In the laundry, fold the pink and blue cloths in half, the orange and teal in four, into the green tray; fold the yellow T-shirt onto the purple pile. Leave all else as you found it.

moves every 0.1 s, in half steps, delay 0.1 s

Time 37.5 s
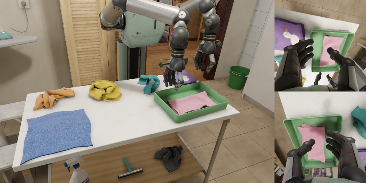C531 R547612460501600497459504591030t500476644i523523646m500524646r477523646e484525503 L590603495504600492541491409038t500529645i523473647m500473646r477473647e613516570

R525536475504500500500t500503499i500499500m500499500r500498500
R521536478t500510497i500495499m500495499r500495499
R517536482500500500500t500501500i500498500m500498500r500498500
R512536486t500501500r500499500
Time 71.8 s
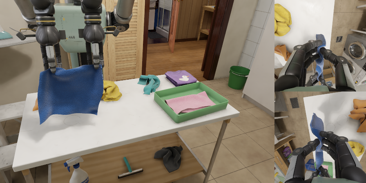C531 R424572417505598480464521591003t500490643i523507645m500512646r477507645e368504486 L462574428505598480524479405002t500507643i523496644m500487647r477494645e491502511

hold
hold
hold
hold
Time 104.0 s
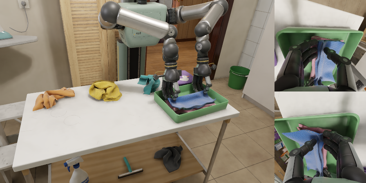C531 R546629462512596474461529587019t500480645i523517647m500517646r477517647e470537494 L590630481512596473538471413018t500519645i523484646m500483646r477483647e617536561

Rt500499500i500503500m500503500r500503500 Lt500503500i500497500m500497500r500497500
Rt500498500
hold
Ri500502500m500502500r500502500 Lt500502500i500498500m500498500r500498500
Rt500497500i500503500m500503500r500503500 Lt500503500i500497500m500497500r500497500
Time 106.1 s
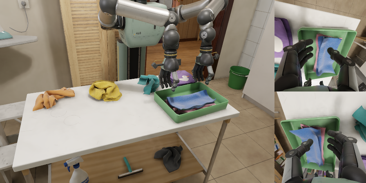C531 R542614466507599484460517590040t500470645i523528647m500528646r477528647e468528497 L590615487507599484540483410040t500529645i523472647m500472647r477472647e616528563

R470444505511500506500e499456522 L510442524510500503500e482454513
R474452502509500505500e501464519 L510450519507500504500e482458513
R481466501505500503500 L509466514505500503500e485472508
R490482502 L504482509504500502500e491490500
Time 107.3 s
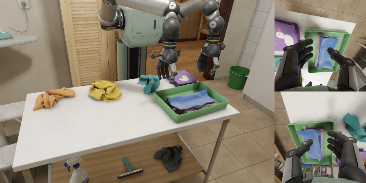C531 R539603463504600492460509591040t500470645i523528647m500528646r477528647e469518502 L593605487503600492540491409040t500529645i523472647m500472647r477472647e611518566

R537526456 L509526446
R535524460499500502500 L506522451
R530522466 L504522459
R527520471 L504522463
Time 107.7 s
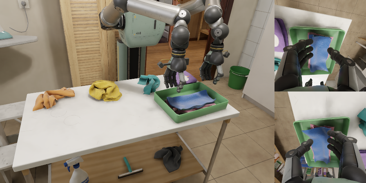C531 R547609453503600493459508591040t500470645i523528647m500528646r477528647e483524503 L595611475503600492540492409040t500529645i523472647m500472647r477472647e603524556

R523522474 L504522468501500498500
R519522478500500500500 L503522474
R515522481502500501500 L501524480500500500500
R514520483502500501500 L502522483502500501500
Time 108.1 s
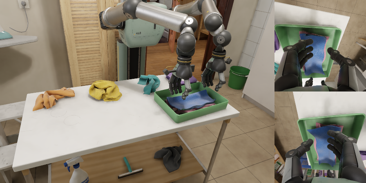C531 R552615447502600493460507591040t500470645i523528647m500528646r477528647e495532505 L596616468504600493540492409040t500529645i523472647m500472647r477472647e595530549

R512520486502500501500 L503522486
R508518489 L500522487502500501500
R505512496500500500500 L499516493
R500508500 L498510499
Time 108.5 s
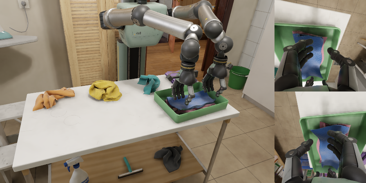C531 R555619443502600495459505591040t500470645i523528647m500528646r477528647e505541508 L597621464502600495540495409040t500529645i523472647m500472647r477472647e589537544

R498504504500500500500 L498504504
hold
hold
hold
hold
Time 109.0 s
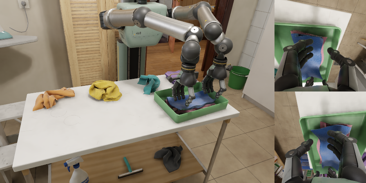C531 R555620443501600495459505591040t500470645i523528647m500528646r477528647e506543509 L597622463503600495540494409040t500529645i523472647m500472647r477472647e588538544

L499498506
R494500506
hold
hold
R493500501 L502502505
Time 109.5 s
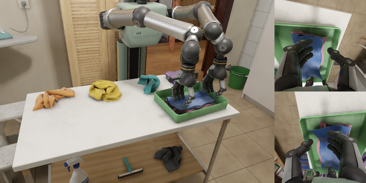C531 R555620443501600495459505591040t500470645i523528647m500528646r477528647e506542508 L597622464503600495540494409040t500529645i523472647m500472647r477472647e588538544

R492504498 L507506508
R490508497498500499500 L508510511
R492510498 L508510511
R492510498498500499500 L505512507
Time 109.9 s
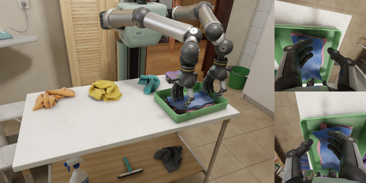C531 R554621442502600495459505591040t500470645i523528647m500528646r477528647e505543508 L598624465503600495540494409040t500529645i523472647m500472647r477472647e590538544

R495512502 L502514505
R495514504 L500514504
R495516504 L500512504
R495516504 L500512504
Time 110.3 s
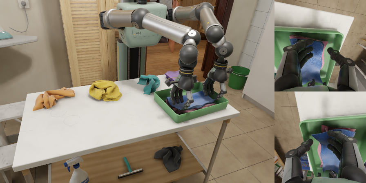C531 R554624441502600494459506591040t500470645i523528647m500528646r477528647e504544507 L599627465503600495540494409040t500529645i523472647m500472647r477472647e592540545

R497516505 L500512504e488526489
R497514505 L498510504
R497510505 L498510504500500500500
R498504504
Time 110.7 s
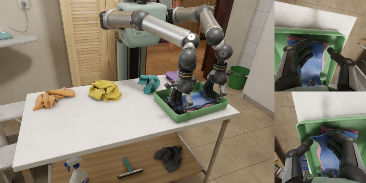C531 R553628441502600494459506591040t500470645i523528647m500528646r477528647e504546506 L599630465503600495540495409040t500529645i523472647m500472647r477472647e592543544

hold
hold
R495498504
hold
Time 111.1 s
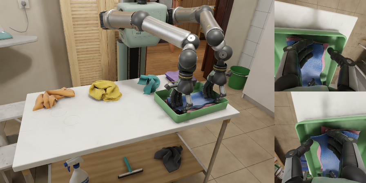C531 R554629441502600494459506591039t500470645i523528647m500527646r477528647e504547506 L599631465503600495540495409040t500529645i523472647m500472647r477472647e592543544

hold
R496498507t500501500i500499500 L497498505r500501500
Rt500502500i500498500m500499500r500498500 L496498507t500498500i500502500m500502500r500502500
R494498508r500499500 L497498510i500501500m500501500
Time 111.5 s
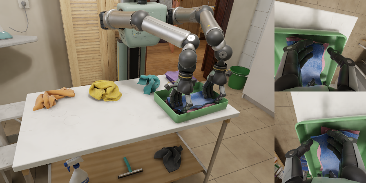C531 R553629441502600494459506591039t500470645i523528647m500527646r477528647e504546506 L599630465503600495540495409040t500529645i523472647m500472647r477472647e592543544

R493498510498500499500t500506498i500497499m500497499r500497499 L497498510t500494498i500503499m500503499r500503499
R493498510t500503500i500497500m500498500r500498500 L497498510t500498500i500503500m500503500r500503500
R493498510t500504500i500495500m500496500r500495500 L495498509t500499500i500501500m500501500r500501500
R494498511t500503501 L495500509t500495500i500503500m500502500r500503500
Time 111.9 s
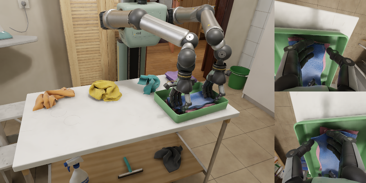C531 R553628442502600493459507591033t500474644i523525646m500525646r477525646e501544504 L599630466503600495540494409034t500526644i523474646m500474646r477475646e594542545

R494498508t500504500i500495500m500496500r500496500 L497500510t500498500i500502500m500502500
R494500508m500496500r500496500 L497498510t500496500i500505500m500504500r500505500
R495498509t500503499i500498500m500499500r500499500 Lt500496500i500505500m500504500r500505500
Rt500508498i500496499m500497500r500497499 L497498505m500504500r500505500
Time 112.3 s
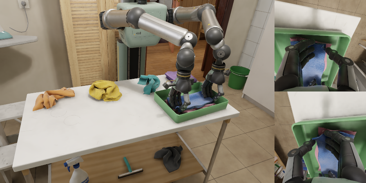C531 R552629443502600493459507591026t500478645i523520647m500521646r477521646e499543503 L598630467503600495540495409029t500524644i523477646m500477646r477478646e595541546

R494498506t500512496i500494498m500495499r500495498 L496500507t500496500i500505500m500504500r500505500
Rt500512496i500494498r500494499 Lt500496500i500505500m500504500
Rt500509497i500495499m500495499r500494499 L499498506m500504500
R497500505t500506498i500496499m500496499 Li500501500m500501500
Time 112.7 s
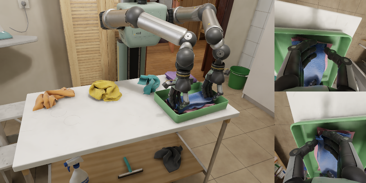C531 R552628444502600493459507591013t500487642i523515645m500517646r477516645e498542503 L598631468503600495540495409020t500519644i523483646m500481646r477484647e596541546

Rt500505499m500496499r500496499 Lt500493498i500503499m500504499r500505499
Ri500497499m500496499 L498500504t500489496i500506498m500506498r500507498
Ri500497500m500496499r500497500 Lt500501501i500501500m500500501r500501500
R497498505t500504499m500495499 Lt500501502i500500501m500501501r500499501
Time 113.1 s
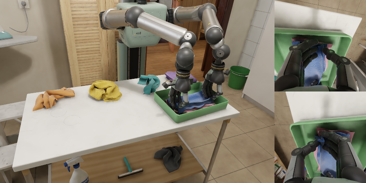C531 R552628444502600493459507591006t500492641i523511644m500515645r477512644e497542503 L598630468503600495540495409010t500513643i523487646m500486646r477488646e596541546

Ri500498500r500498500 Lt500501501r500500501
Rt500504499i500498500m500495499r500498500 Lt500493498i500503499m500504499r500504499
Rr500498500 Lt500501501i500501500m500501500r500499500
Rt500505499i500498500m500494499r500498500 Lt500500501i500502500m500502500r500500501
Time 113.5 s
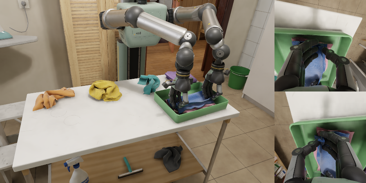C531 R552628444502600493459507591005t500492641i523508644m500515645r477510645e497542503 L598631468503600495540495409008t500513644i523487646m500487646r477489646e596541546

Rt500505498r500497499 Lt500499500i500501500r500501500
Ri500498500m500493499 Lt500493497i500504498m500504498r500505498
Rt500506498m500493498r500497499 Lt500490496i500506498m500506498r500507498
Lt500491496r500506498
Ri500499500m500493498
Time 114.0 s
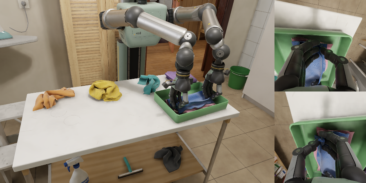C531 R552628444502600493459507591004t500493642i523506644m500515646r477509645e497542503 L598631468503600495540495409001t500508643i523491645m500489645r477492645e596541546

Ri500499500m500492498r500497500 Lt500494497m500506498r500503499
Lt500494498i500502500
Rt500507497r500497499
Ri500498500m500491497r500497499 Lm500507498
Lt500496498i500501500r500501500
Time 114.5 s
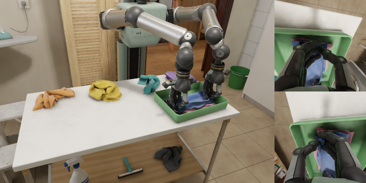C531 R552628444502600493459507591004t500493642i523505644m500515647r477508645e497542503 L598631468503600495540495409000t500504641i523495644m500490646r477497644e596541546

Rr500497499 Lt500496498
Li500501500m500506498r500501500
Lr500501500
Li500501500
R499498502 Lr500501500
Lm500507498
R498498504
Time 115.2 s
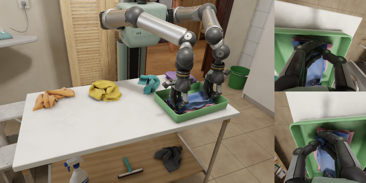C531 R552628444502600493459507591004t500493642i523503644m500515647r477507645e497542503 L598631468503600495540495409000t500503641i523497644m500490646r477498644e596541546

Li500501500r500501500
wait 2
L498494504t500498500i500499501m500506498r500499501
L499488502t500504503i500495502m500502499r500494502
L499484502t500510504i500491502m500498500r500490502
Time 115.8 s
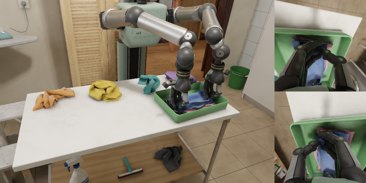C531 R552628444502600493459507591004t500493642i523503644m500515647r477507645e498542503 L598630468503600495540495409000t500503641i523497644m500490647r477499644e596540546

L500482500t500507503i500494502m500500499r500493502
R498496504 L500480500t500509502i500493501m500497500r500493501
L500482500t500503500i500498500m500499500r500498500
R497494505 L500484500t500505500i500496500m500496500r500495500
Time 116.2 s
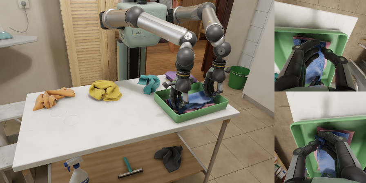C531 R552628444502600493459507591004t500493642i523503644m500515647r477507645e498542503 L598627468503600495540495409004t500511645i523490647m500490646r477490647e595539546

R497490505 L498486499t500502500i500499500m500499500r500498500
R499486506498500499500 L497488501t500505500i500496500m500496500r500495500
R501482507 L497488501t500502500i500498500m500498500r500498500
R501478507 L498486499t500505500i500495500m500495500r500496500
